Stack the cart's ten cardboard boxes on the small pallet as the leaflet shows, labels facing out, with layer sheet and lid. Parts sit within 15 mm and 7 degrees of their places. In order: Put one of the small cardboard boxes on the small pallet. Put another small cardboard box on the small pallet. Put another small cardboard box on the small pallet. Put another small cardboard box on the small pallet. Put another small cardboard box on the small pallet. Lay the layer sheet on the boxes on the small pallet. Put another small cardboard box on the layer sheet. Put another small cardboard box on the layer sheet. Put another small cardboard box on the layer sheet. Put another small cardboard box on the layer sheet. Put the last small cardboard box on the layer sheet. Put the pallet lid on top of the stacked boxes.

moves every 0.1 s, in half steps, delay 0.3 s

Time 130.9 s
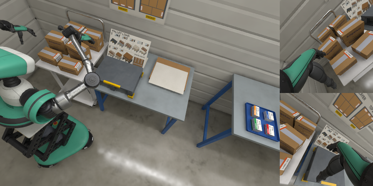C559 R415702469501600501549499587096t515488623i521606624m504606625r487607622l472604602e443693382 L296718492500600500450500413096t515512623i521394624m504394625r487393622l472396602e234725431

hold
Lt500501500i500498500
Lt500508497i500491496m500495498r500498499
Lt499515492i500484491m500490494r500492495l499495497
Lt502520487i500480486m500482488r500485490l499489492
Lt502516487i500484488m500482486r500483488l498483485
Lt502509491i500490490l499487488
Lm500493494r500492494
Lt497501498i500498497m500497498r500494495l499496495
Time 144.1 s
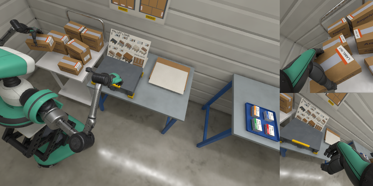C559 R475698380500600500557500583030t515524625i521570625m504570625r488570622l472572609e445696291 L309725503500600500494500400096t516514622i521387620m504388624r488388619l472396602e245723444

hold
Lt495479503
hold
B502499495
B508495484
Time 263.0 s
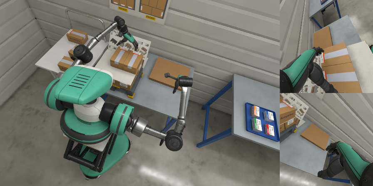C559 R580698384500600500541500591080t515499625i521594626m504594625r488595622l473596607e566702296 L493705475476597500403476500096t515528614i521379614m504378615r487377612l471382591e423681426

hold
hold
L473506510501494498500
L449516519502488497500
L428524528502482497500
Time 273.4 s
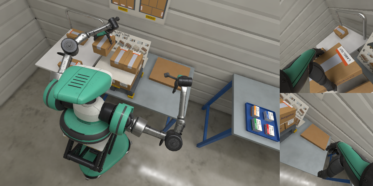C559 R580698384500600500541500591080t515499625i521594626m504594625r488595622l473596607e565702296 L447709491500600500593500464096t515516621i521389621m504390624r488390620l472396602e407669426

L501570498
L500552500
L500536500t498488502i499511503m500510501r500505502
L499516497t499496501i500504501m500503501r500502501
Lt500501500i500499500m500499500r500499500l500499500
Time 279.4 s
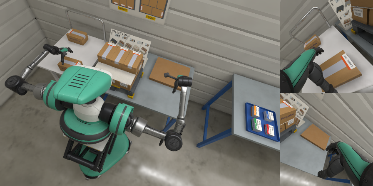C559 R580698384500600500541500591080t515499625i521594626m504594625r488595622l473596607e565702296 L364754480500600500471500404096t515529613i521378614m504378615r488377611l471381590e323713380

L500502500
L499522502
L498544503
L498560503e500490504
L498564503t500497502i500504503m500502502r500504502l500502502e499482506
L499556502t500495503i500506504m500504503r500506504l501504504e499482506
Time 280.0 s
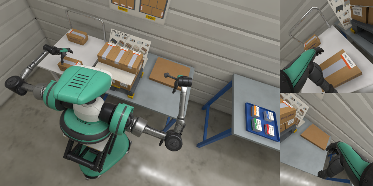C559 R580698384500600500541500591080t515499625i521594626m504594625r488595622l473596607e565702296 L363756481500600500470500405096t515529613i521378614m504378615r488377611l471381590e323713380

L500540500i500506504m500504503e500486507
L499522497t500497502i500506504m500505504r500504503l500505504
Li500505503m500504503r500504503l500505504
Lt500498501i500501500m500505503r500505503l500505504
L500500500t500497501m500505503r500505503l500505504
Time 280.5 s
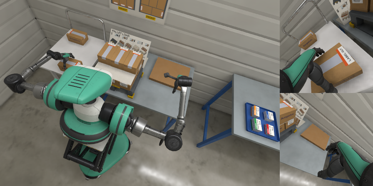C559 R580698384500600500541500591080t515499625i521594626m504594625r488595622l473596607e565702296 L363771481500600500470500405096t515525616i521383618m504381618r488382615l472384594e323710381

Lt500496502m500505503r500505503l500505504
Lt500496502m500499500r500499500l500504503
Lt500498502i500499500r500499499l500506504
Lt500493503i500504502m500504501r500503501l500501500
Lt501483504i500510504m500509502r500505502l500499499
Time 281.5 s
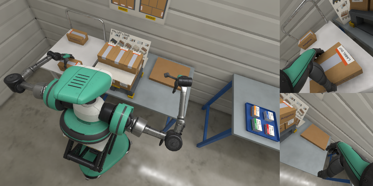C559 R580698384500600500541500591080t515499625i521594626m504594625r488595622l473596607e565702296 L363772481500600500470500405096t515516620i521387620m504388622r488388619l473397603e323709381

L502446501
L501450498
L500468500
L500486500t497477503
hold
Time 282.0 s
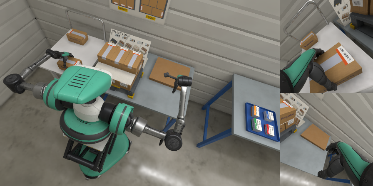C559 R580698384500600500541500591080t515499625i521594626m504594625r488595622l473596607e565702296 L363765481500600500470500405096t516515621i521388620m504389623r487389619l472396602e323709380

hold
L500472493t496479503i499516505m501512502r501507502
L498444487
L496418484
L494402478t495480503i500516505r501508503e499508490
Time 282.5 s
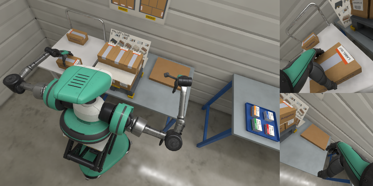C559 R580698384500600500541500591080t515499625i521594626m504594625r488595622l473596607e565702296 L363762481500600500470500405096t517513622i521386620m504388623r487388619l472395602e323709380

L506392474e501510498
L521394468
L550410462t496479503r501510503
L576430461
L595450461498502499500
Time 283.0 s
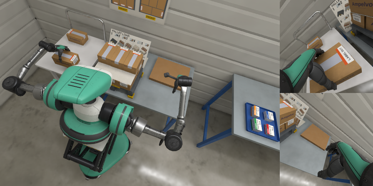C559 R580698384500600500541500591080t515499625i521594626m504594625r488595622l473596607e565702296 L363741477500600500470500404096t515514622i521387620m504388623r488388619l472395602e322711377

L604466461
L606474462500502500500
L606476462500502500500
L606476462
L606476462500502500500t498480503r500511503
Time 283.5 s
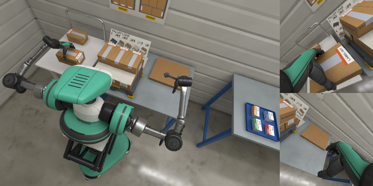C559 R580698384500600500541500591080t515499625i521594626m504594625r488595622l473596607e565702296 L382725467500600500470500405096t514514621i521387620m504388623r488388619l472395602e323707383

L606476462
L606478462498502499500e541448561
L605476464498502499500e550442564
L605474464500502500500e559438562
L606476462e571436560
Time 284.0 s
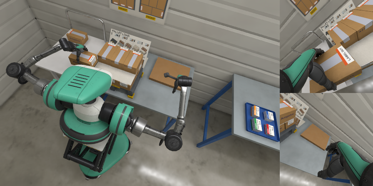C559 R580698384501600500541500591080t515499625i521594626m504594625r488595622l473596607e565702296 L411720457499600500469500405096t515514621i521387620m504388623r488388619l472395602e329696397

L606476462501502498500e577438554
L606476462e583442549
L606478462e591444542
L605476464500502500500t496481503r501511503e595448535
L605474464e600450526
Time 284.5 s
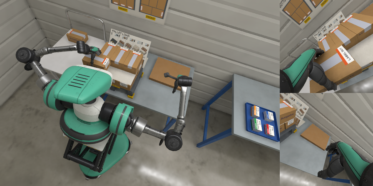C559 R580698384500600500541500591080t515499625i521594626m504594625r488595622l473596607e565702296 L439714447499600500467500406096t515514621i521387620m504388623r487389619l472395602e347680414

L603476463501502498500e601456517
L598478463e598464511
L586480467e586472504
L574480472499502497500e575478498
L563484476e563484495
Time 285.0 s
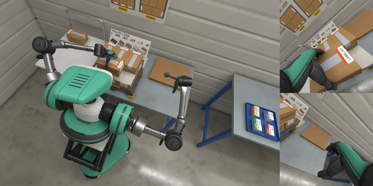C559 R580698384501600500541500591080t515499625i521594626m504594625r488595622l473596607e565702296 L467709438499600500466500406096t515515621i521387620m504388624r488389619l472395602e373666422

L553484480e554488495
L530490488e531492495
hold
Lt495482502r501512503
L497496501
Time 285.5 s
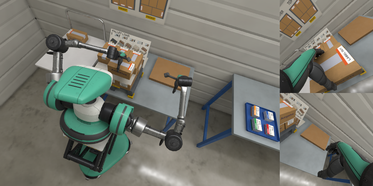C559 R580698384500600500541500591080t515499625i521594626m504594625r488595622l473596607e565702296 L487706431500600499465499406096t515515621i521387620m504389624r488389619l472395602e393661422

hold
hold
L500520500
L498544499
L497566498
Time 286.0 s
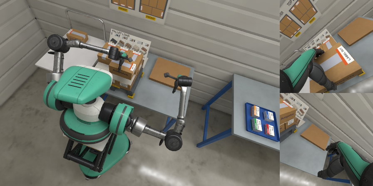C559 R580698384500600500541500591080t515499625i521594626m504594625r488595622l473596607e565702296 L488705430500600500465500406096t515514621i521387620m504388624r488389619l472395602e394660422

L497576498501500498500
L498576499e504524514
L499568497499498497500e506518510
L499550497e505514507
L498534499t496487502i499512504m501509501r501509503e504510505
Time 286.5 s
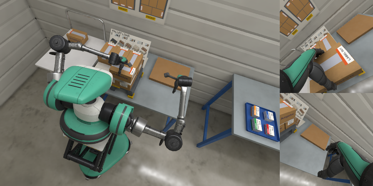C559 R580698384500600500541500591080t515499625i521594626m504594625r488595622l473596607e565702296 L488719430500600500465500406096t515514621i521387620m504388624r488389619l472395602e395665425

L498518499t499496501i500504502m500503501r500503501
Lt500501500i500499500m500499500r500499500
Lt500501499i500499499m500499499r500499499l500498499
Lt500501499i500499499m500499499r500499499l500497498
Lt500500499i500499498m500498498r500498498l500497498
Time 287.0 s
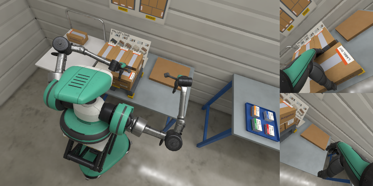C559 R580698384500600500541500591080t515499625i521594626m504594625r488595622l473596607e565702296 L488732430502600499466500406096t515515621i521386620m504388623r488388619l472395602e396669427

Lt500504497i500495496m500494495r500496497l500493495
Lt505508495i500495496r500495496
L498500499t499506496i500497498m500497497
Lt498503498i500501501r500499499l500496497
L500500500502500501500i500503502m500501500
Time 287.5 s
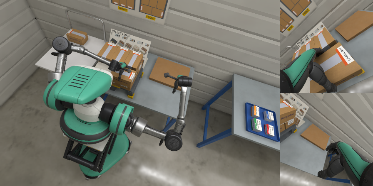C559 R580698384500600500541500591080t515499625i521594626m504594625r488595622l473596607e565702296 L488732430502600499466500406096t515519619i521383617m504384620r487384617l472392600e396669427

L500496500508500498500
L499492497516500496500
L500488496523500493500
L500488496526500492500
L502490501523498493500
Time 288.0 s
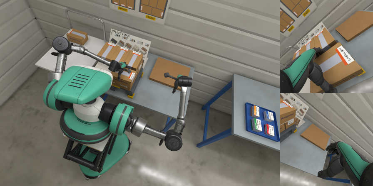C559 R580698384500600500541500591080t515499625i521594626m504594625r488595622l473596607e565702296 L488731430502600502465503406096t515525615i521382616m504381618r487381614l472386595e396668427

L504492509516498496500
L507496520510500499500
L509498528
L511500532e500498500
L511500529t500499501e500498500
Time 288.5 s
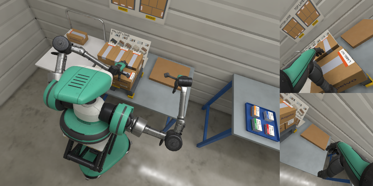C559 R580698384500600500541500591080t515499625i521594626m504594625r488595622l473596607e565702296 L489729431508597521467523408096t515525615i521382616m504381618r487381614l472386595e398665425

L506498517t500499501
L500500507
hold
hold
L499482497
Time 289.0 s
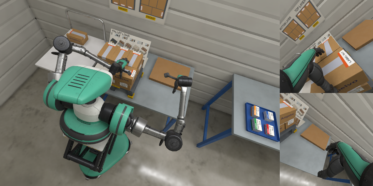C559 R580698384500600500541500591080t515499625i521594626m504594625r488595622l473596607e565702296 L491729437508597523466524409096t515525616i521382616m504381618r487381614l472386595e398665425

L499460495t498502499i500497498m500497498r500497498l499496496
L497438494t498504497i500496497m500496497r500496497
L495428493t500503498m500497498l499496496
L497426494e487474483
L499432497e491476483
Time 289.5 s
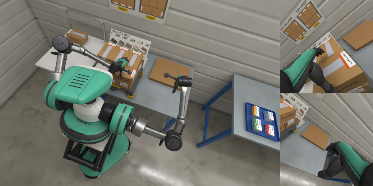C559 R580698384500600500541500591080t515499625i521594626m504594625r488595622l473596607e565702296 L491725437508597523467525409096t515525616i521382616m504381617r487381614l472385594e397664425

L501448498e494482487
L500462500
L500480500
hold
hold
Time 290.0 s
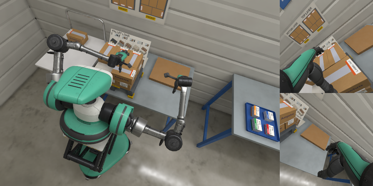C559 R580698384500600500541500591080t515499625i521594626m504594625r488595622l473596607e565702296 L490707436508597523467525409096t515528614i521378614m504378615r487377611l472383592e394659421

hold
B500504498
B499512494
B498521489
L490498501 B497529485
B497537482
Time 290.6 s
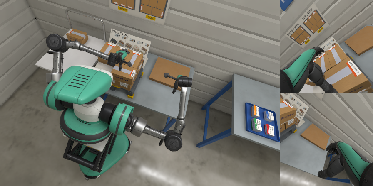C559 R580698383500600500542500591080t515499625i521594626m504594625r488595622l473596607e565702296 L491705436508597523466524409096t515528614i521378614m504378615r487377611l472383592e394658421

B496544478
B496550474
B496555472
B496560470
B495563468
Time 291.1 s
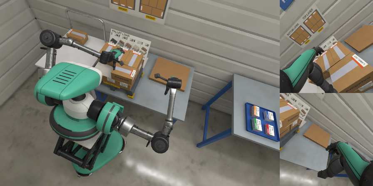C559 R565698379500600500547500588080t515499625i521594626m504594625r488595622l473596607e547702293 L479705438509597523460524412096t515528614i521378614m504378615r487377611l472383592e383658428

B495565467
B495565467
B495565467
B495563468
B496560470
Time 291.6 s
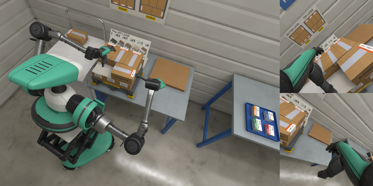C559 R538698374500600500557500582080t515499625i521594626m504594625r488595622l473596607e512702291 L460705442512597521450525417096t515528614i521378614m504378615r487377611l472383592e364658443

B496555472
B496550475
B496543478
B497536482
B498529486
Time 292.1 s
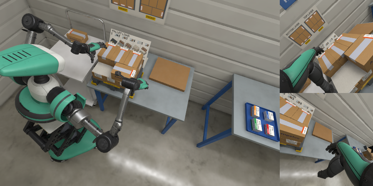C559 R513698372501600500566500575080t515499625i521594626m504594625r488595622l473596607e476702293 L442705449515597520441524423096t515528614i521378614m504378615r487377611l472383592e347658461

B498520490
B499511494
hold
hold
hold
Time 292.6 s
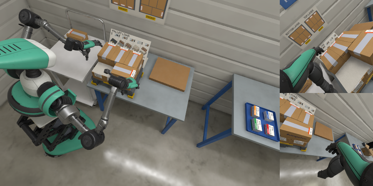C559 R500698373501600500570500571080t515499625i521594626m504594625r488595622l473596607e457702295 L434705453516597519437524426096t515528614i521378614m504378615r487377611l472383592e339658471

hold
hold
L485508526500498500500
L472518548497496501500
L464524562496496502500
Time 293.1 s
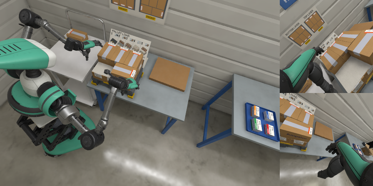C559 R500698372500600500570500571080t515499625i521594626m504594625r488595622l473596607e456702296 L434705453515597519437524426096t515528614i521378614m504378615r487377611l472383592e338658472

L461524567496494502500e446522529
L456528576496494502500e441524526
L450532585496494502500e433534528
L447534590496492502500e429538526
L448534592496492502500e431536520
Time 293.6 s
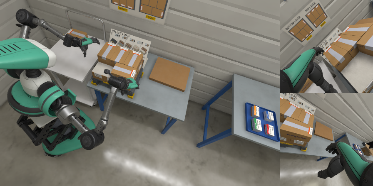C559 R500698373500600500570500571080t515499625i521594626m504594625r488595622l473596607e456702296 L426710467514598517440522423096t515528614i521378614m504378615r487377611l472383592e329663478

L447532594496492502500e434538514
L446534591496492502500e436540511
L446534591496492502500e438540508
L448532592496492502500e445534503
L446534591496492502500e452532499
